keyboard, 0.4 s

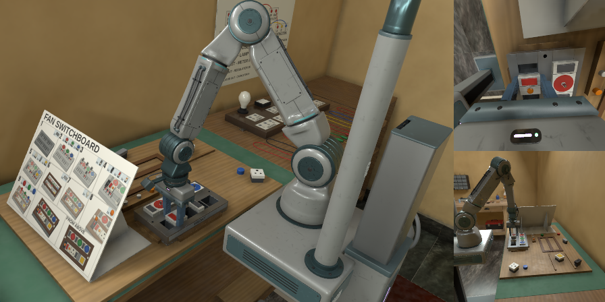R -81 694 844, 0 100 -1, -74 0 67, 44. Base. Camera 1578, 5 48 87, 99 -10 0

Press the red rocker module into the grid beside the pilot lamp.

> a1 s1 z13
